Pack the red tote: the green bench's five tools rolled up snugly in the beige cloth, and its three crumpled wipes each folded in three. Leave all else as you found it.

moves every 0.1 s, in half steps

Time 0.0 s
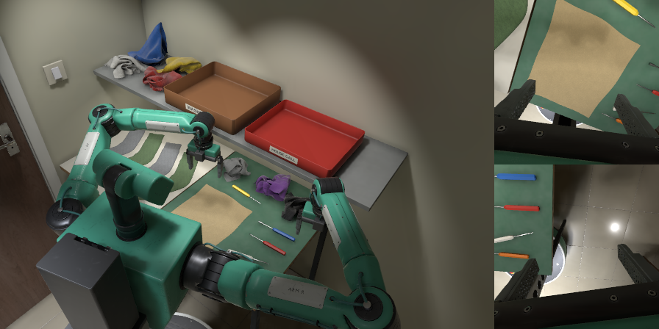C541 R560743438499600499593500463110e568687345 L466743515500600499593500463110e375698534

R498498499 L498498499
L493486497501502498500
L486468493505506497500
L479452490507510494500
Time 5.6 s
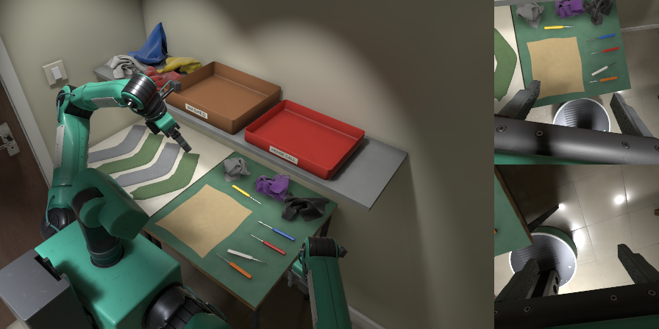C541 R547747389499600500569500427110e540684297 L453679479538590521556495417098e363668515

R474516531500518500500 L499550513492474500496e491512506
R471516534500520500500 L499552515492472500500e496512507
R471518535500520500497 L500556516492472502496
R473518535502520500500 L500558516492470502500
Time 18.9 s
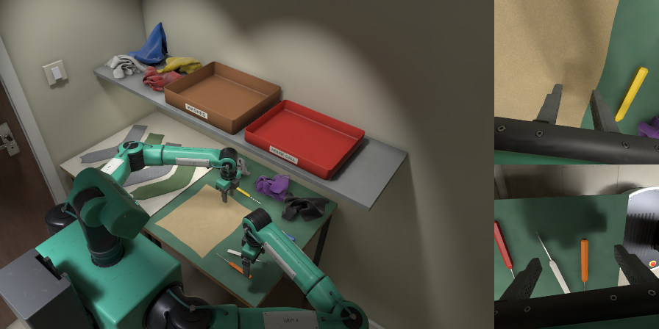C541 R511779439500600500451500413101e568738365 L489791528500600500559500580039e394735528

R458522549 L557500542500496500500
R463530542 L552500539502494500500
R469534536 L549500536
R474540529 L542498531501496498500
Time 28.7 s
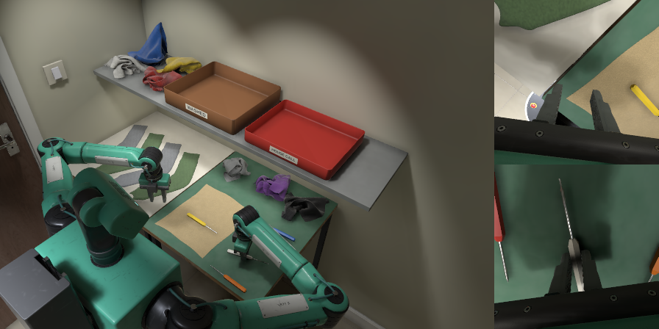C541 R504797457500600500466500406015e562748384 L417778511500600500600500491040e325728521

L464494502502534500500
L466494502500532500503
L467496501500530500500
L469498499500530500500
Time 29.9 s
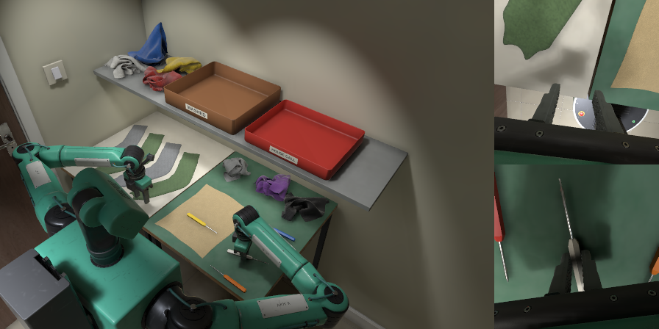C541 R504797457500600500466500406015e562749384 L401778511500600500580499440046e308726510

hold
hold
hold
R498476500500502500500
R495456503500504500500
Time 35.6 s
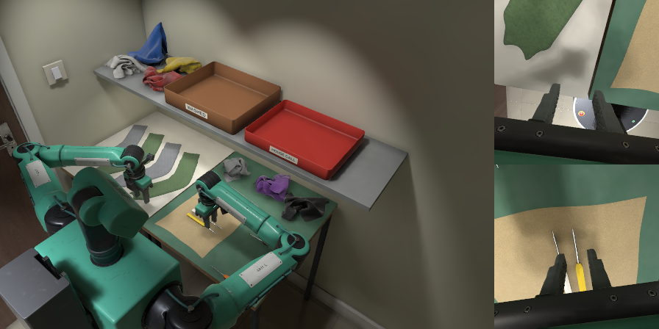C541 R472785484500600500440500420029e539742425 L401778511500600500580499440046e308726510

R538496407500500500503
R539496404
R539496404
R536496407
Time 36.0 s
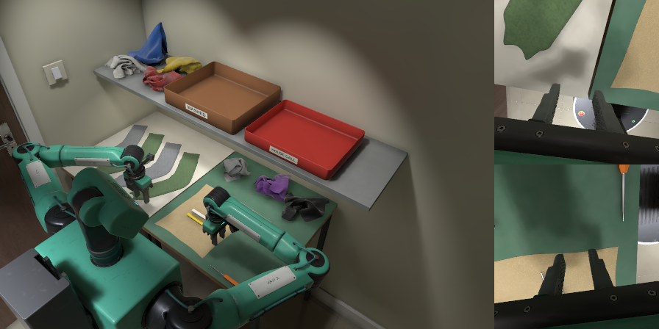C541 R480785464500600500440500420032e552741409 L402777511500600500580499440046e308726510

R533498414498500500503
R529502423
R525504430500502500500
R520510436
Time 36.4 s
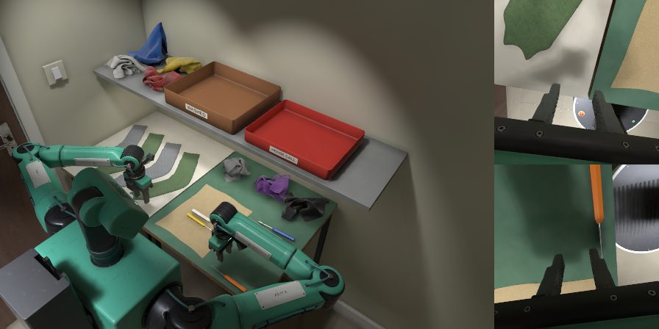C541 R486785448500600500439500421035e560742394 L401777511500600500580499440046e308726510

R518514438
R517516443
R516518447498502500500
R514518454
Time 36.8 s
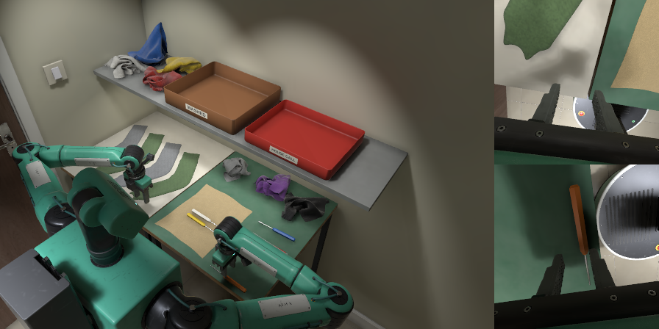C541 R490789436500600500438499421035e564744382 L401777511500600500580499440046e308726510

R513514460
R508508473
hold
hold
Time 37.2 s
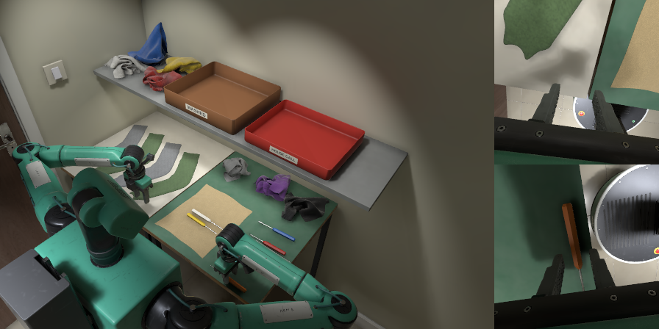C541 R491791432500600499438499421035e565745376 L402777511500600500580500440046e308726510

hold
hold
R500506498
R501514498
R501518498
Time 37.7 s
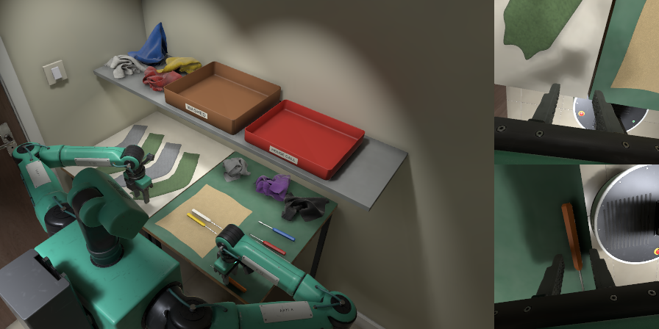C541 R491793432500600499438499421035e565746375 L402777511500600500580500440046e308726510

R501518498
R501518496
R501516498
R501508498
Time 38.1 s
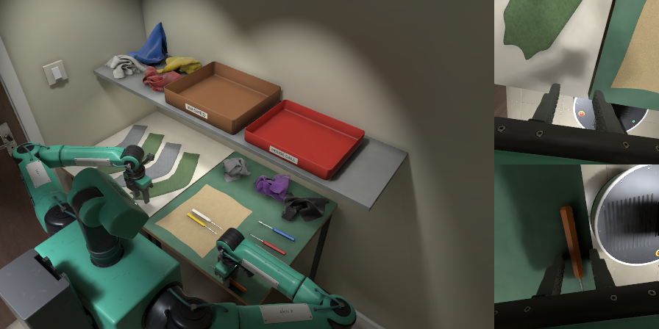C541 R491797432500600499438499421035e564748374 L402777511500600500580500440046e308726510

R500502498
hold
hold
R500498498501500498495
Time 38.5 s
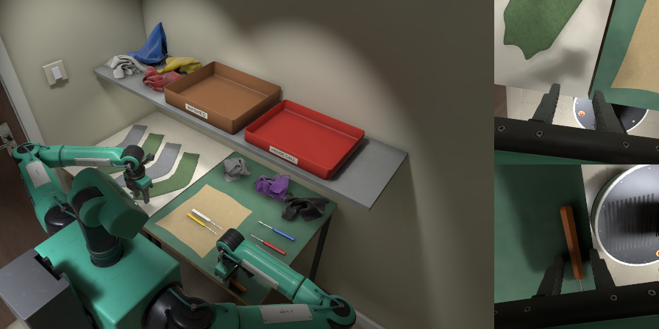C541 R491797432500600499438499421033e564748374 L402777511500600500580500440046e308726510

hold
R500498498500500500495
hold
R501500498500500500495
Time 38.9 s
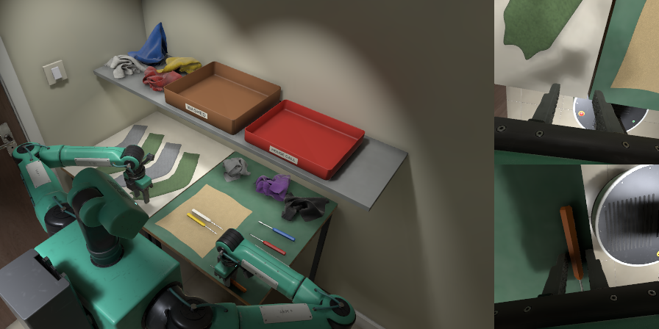C541 R491797432500600500438500421020e564748374 L402777511500600500580500440046e308726510

hold
R500498498500500500495
hold
R500498498500500500495
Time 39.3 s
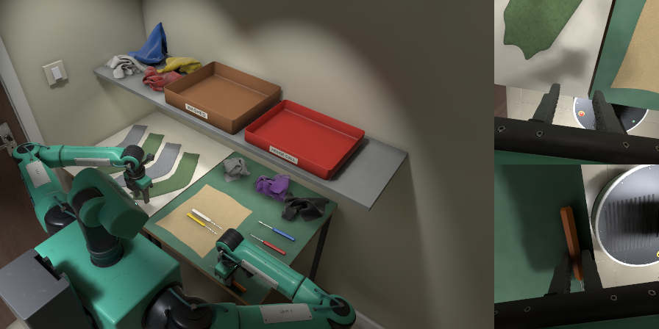C541 R491797431500600499438500421015e564748374 L402777511500600500580500440046e308726510

hold
R500500498500500500495
hold
R500498498500500500504
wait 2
R499480502
R496464507
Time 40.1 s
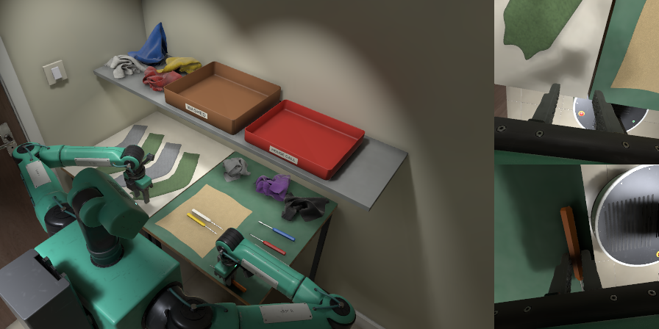C541 R491796432500600499438500421015e564747375 L402777511500600500580500440046e308726510

R491468512
R489482515
R487490522
R482494527
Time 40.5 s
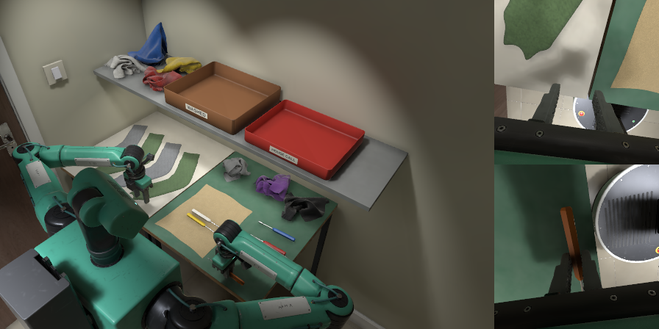C541 R489791436500600499438500421015e563746381 L402777511500600500580500440046e308726510

R477496534
R474496539502500501500e481498550
R470498546e476498557
R465498551
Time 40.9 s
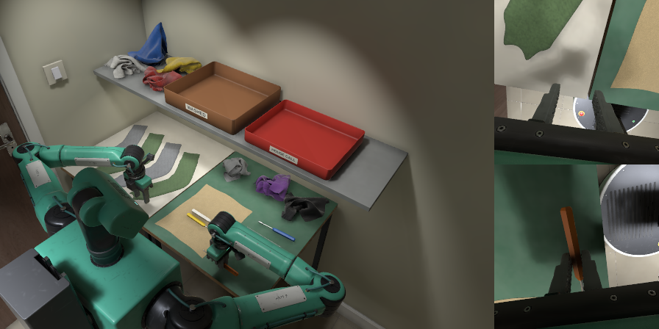C541 R483790445500600500438500421015e559746392 L402777511500600500580500440046e308726510

R462496558
R459496561
R457496563
R458498565500498500500
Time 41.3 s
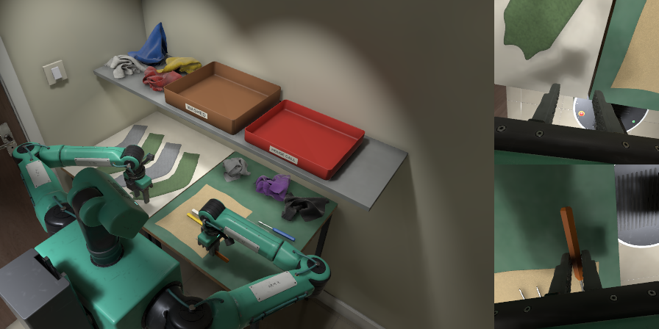C541 R474790459500600499438500421015e551746408 L401777511500600500580500440046e308726510

R458498565
R457498563
R459496561
R462496558
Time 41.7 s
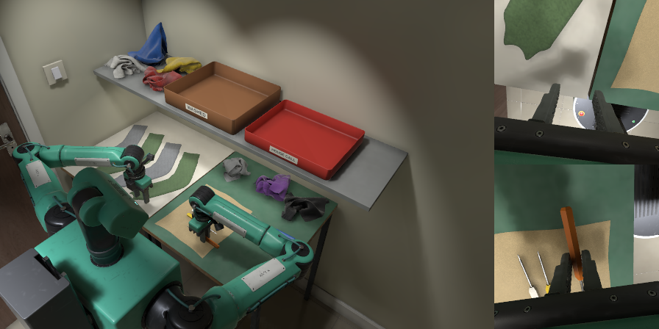C541 R465790473500600499439499421015e541745421 L401777511500600500580500440046e308726510

R466498555
R469498550
R473498543
R476500537
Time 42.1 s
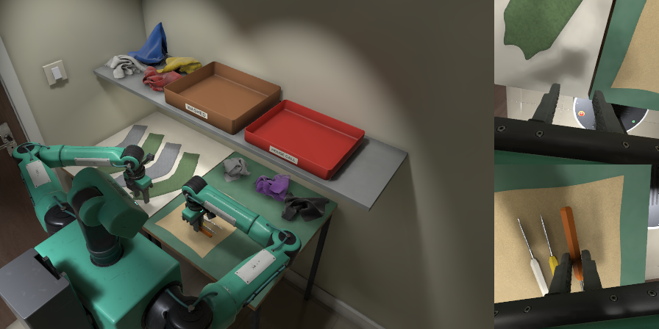C541 R458790485500600499439499421015e532744430 L401777511500600500580500440046e309726510

R479508532
R482518529
R490528519
R497530507
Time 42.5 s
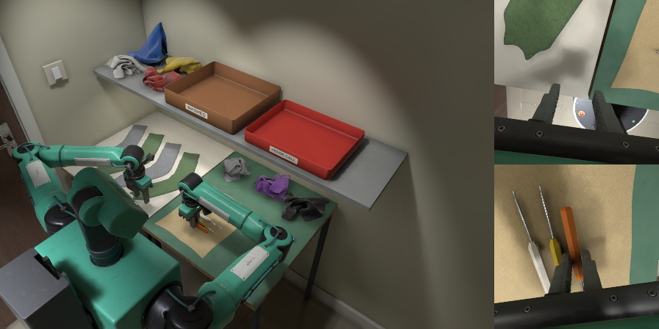C541 R454794492500600499439500421015e527746434 L401777511500600500580500440046e309726510

R500518500
R500504498
hold
hold
R501498498500498500510
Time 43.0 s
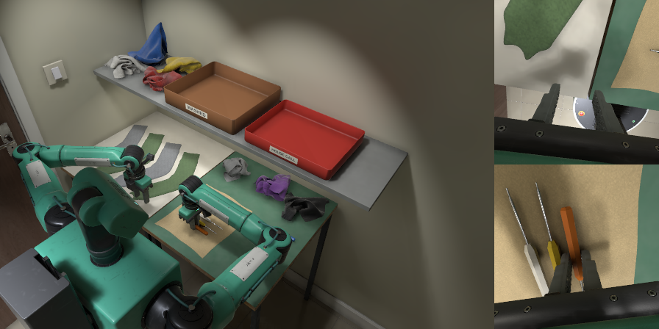C541 R454797492500600499439500421015e527747434 L401777511500600500580500440046e309726510

R501498498500498500504
hold
hold
hold
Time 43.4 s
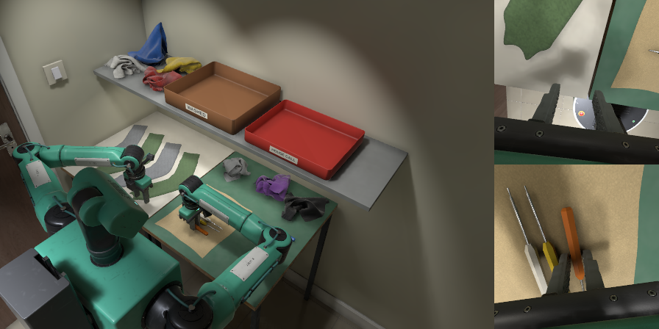C541 R454797492500600499440500420019e527747434 L401777511500600500580500440046e309726510

hold
R500490498
R500480498
R499476496
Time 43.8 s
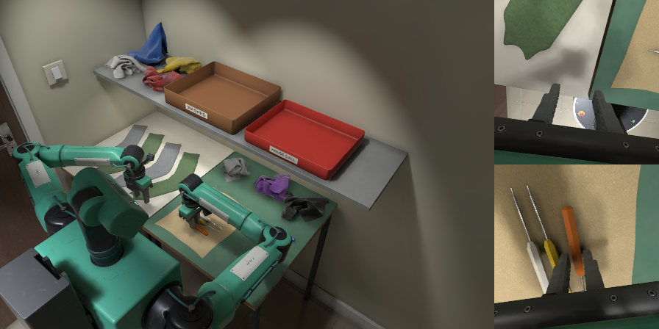C541 R454794492500600499440500420019e527746434 L401777511500600500580500440046e309726510

R500478498500500500512
R502486501
R505494503500500500529
R508496506
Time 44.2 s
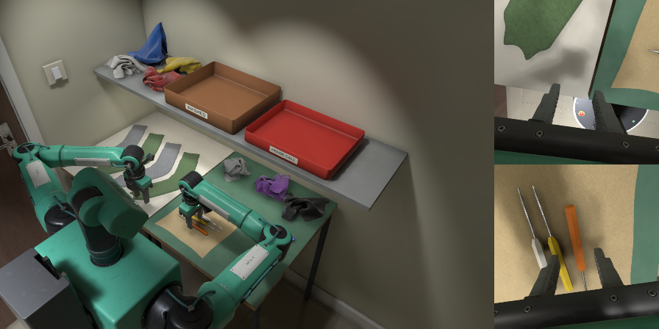C541 R455792493500600499440500420048e527744435 L401777511500600500580500440046e309726510

R510496508500500500518
R510498508
R511498510502500500517
R511496510
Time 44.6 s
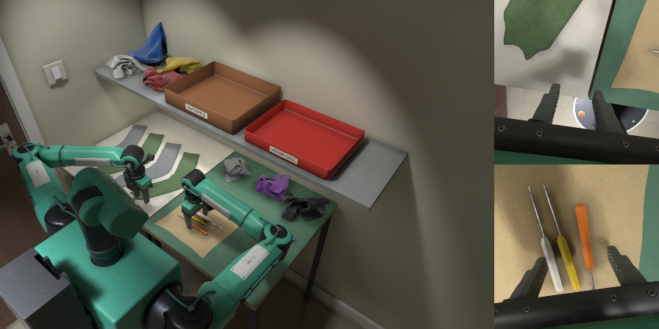C541 R457792495501600500440500420083e527744435 L401777511500600500580500440046e309726510

R510496508500500500511
R508498506
R505498505
R503502503
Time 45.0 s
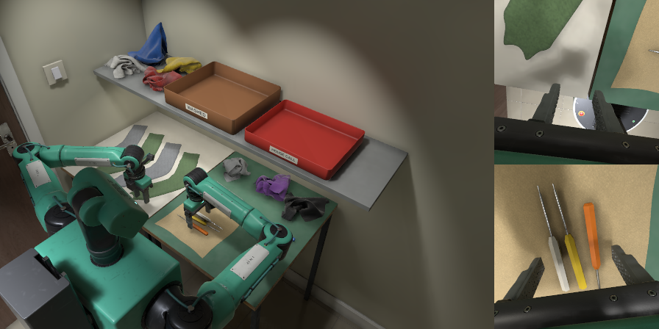C541 R458792497500600499440500420094e527743435 L401777511500600500580500440046e309726510

R502510500
R501516498
R501516496
R499514496
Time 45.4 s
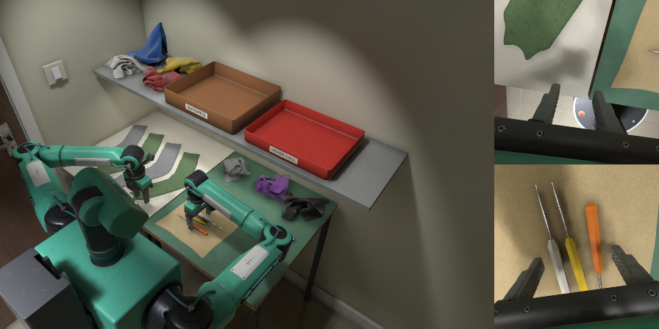C541 R458795497501600499440500420094e527745434 L401777511500600500580500440046e309726510

R500512498
R500506498
hold
hold
R500498498500500502497
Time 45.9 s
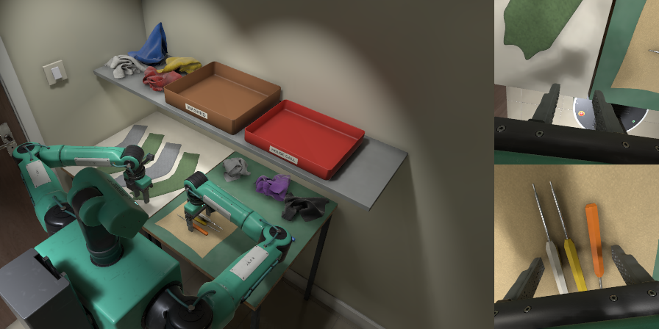C541 R458797497501600499440500420094e527745434 L401777511500600500580500440046e309726510

hold
R501498498502500500496
hold
R501498498500500500495
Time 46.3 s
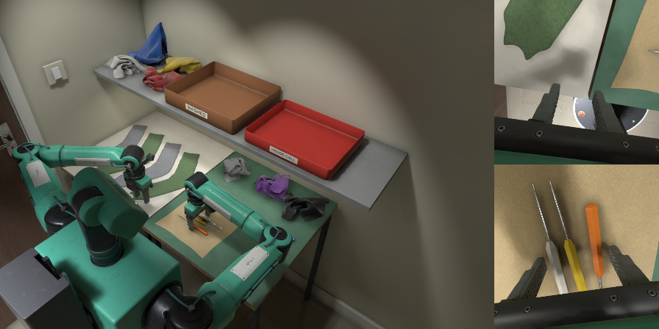C541 R458797497500600500440500420087e527746434 L401777511500600500580500440046e309726510

hold
hold
hold
R500498498500500500494
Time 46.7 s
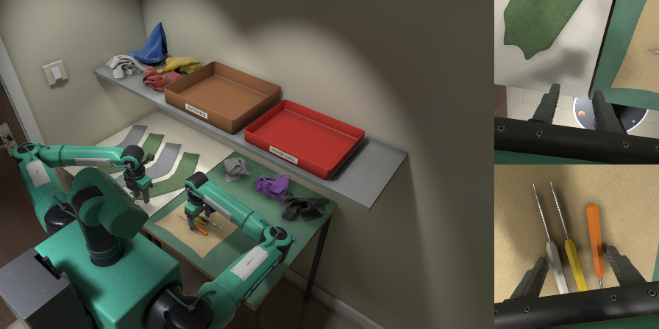C541 R459797497500600500440500420076e527746434 L401777511500600500580500440046e309726510

hold
hold
hold
R499498496500500500494
hold
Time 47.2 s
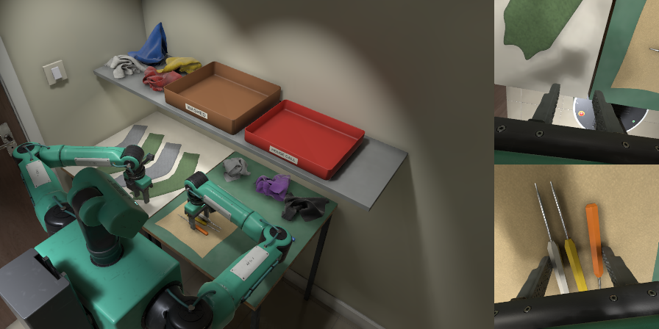C541 R458797497500600499440499420070e527746434 L401777511500600500580500440046e309726510

hold
hold
R501498498502500500494
hold
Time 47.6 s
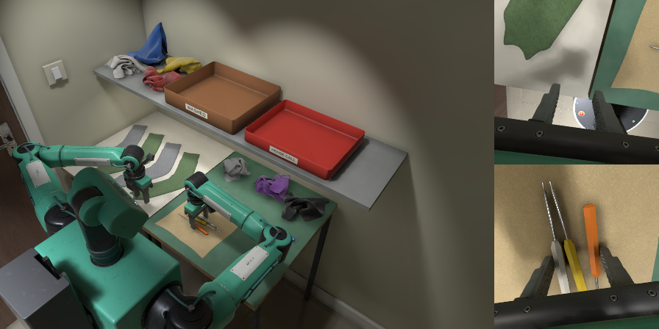C541 R458797497500600500440500420064e527746434 L401777511500600500580500440046e309726510

hold
hold
R500498498500500500495
hold
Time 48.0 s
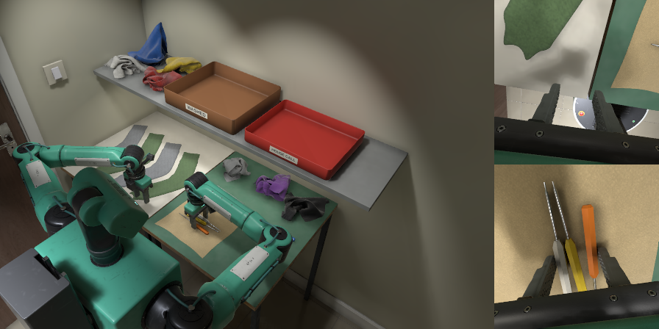C541 R458797497500600500440500420059e527746434 L401777511500600500580500440046e309726510

hold
hold
R500498498500500500495
hold
hold
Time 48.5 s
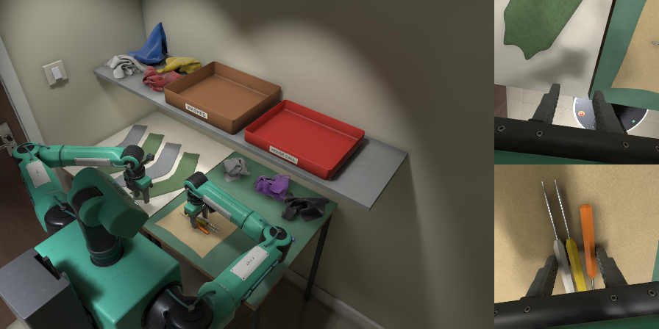C541 R458797497500600500440500420054e527746434 L401777511500600500580500440046e309726510

hold
R501498498500500500495
hold
R501498498500500500497
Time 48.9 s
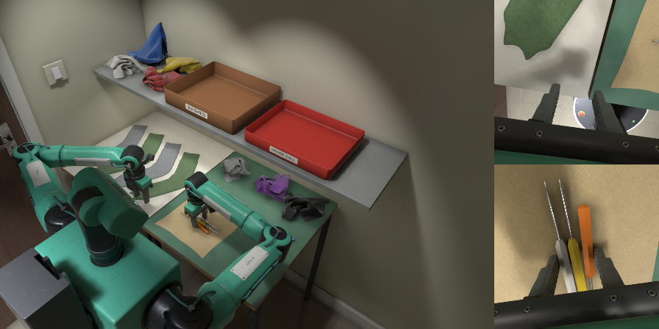C541 R458797497500600499440500420046e527746434 L401777511500600500580500440046e309726510

hold
R500498498
hold
hold
hold
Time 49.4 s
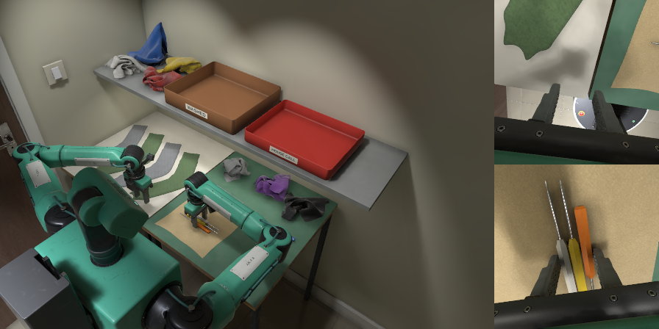C541 R458797497500600499440500420046e527746434 L401777511500600500580500440046e309726510

R500498498500500500510
hold
hold
hold
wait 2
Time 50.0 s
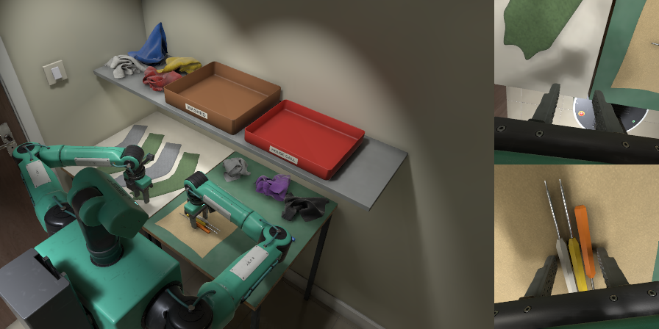C541 R458797497500600499440500420056e527745434 L401777511500600500580500440046e309726510

R501476496
R503454495500500500506
R507460494
R513480493500500500510
